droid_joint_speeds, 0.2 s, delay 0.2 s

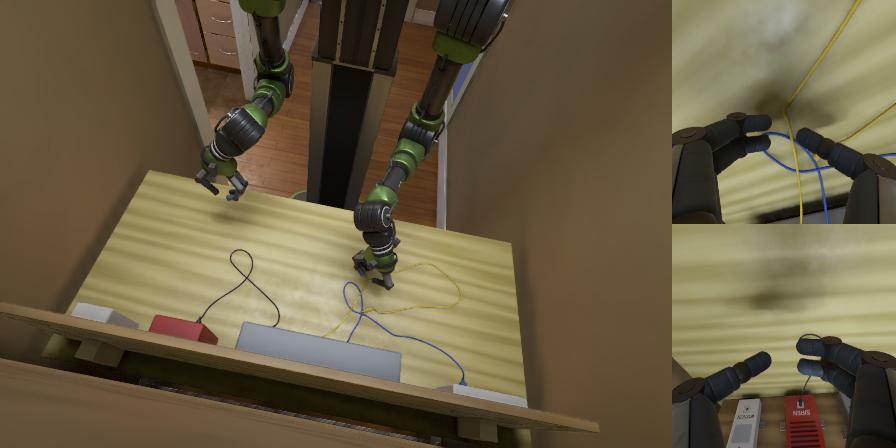R joints -3 -24 139 -41 -100 -95, 342 -281 147, 24 0 -97, -1 100 0, 24, tips 0 -21 130, 12 20 130, -12 20 131. L joints -17 -10 109 -36 -79 -107, 448 165 35, 10 -8 -99, 60 80 0, 23, tips 0 21 129, 12 -20 130, -12 -20 130. Torso joints 692. Base. Camera 828 41 955, -50 0 -87, -17 98 10

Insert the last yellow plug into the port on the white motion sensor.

[0.00, -0.01, 0.01, 0.00, 0.00, 0.00, 0.81, 0.000, 0.000, 0.000, 0.000, 0.000, 0.000, 0.000, 0.000, 0.000, 0.25, 0.23, -0.44, 0.44, 0.59, -0.76, 0.82, 0.000, 0.000, 0.000, 0.000, 0.000, 0.000, 0.000, 0.000, 0.000, 0.000, 0.000, 0.000, 0.00]
